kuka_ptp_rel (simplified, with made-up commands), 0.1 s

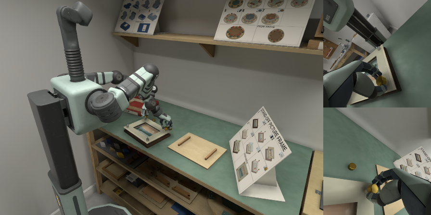R joints 111 -8 36 95 60 8 49, 519 -108 930, 0 0 -100, 77 -64 0, 24, tips 13 21 104, 21 57 105, 5 58 106, -9 36 47. L joints 90 -1 15 35 -28 -89 -126, 526 108 930, 0 1 -100, 93 37 0, 24, tips 12 -23 104, 20 -59 105, 5 -59 105, -9 -36 47. Torso joints 827. Base. Camera -276 -909 1617, 62 65 -43, 72 -69 -1

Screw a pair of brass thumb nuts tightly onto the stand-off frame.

R: PTP_REL {A1 1.78, A2 3.18, A3 -2.87, A4 3.60, A5 -9.29, A6 5.32, A7 -12.89}
R: GRIP(36.5)
R: SET_thumb({thumb_x 0.0, thumb_y -1.3, thumb_z 0.0})
R: SET_index({index_x -0.5, index_y 1.4, index_z -0.2})
R: SET_ring({ring_x 0.0, ring_y -0.5, ring_z 2.5})
L: PTP_REL {A1 3.31, A2 2.77, A3 0.17, A4 7.73, A5 1.16, A6 8.91, A7 6.14}
L: GRIP(35.5)
L: SET_thumb({thumb_x 0.0, thumb_y 1.1, thumb_z 0.0})
L: SET_index({index_x 0.3, index_y -1.0, index_z 0.0})
L: SET_ring({ring_x 0.0, ring_y 0.5, ring_z 2.0})
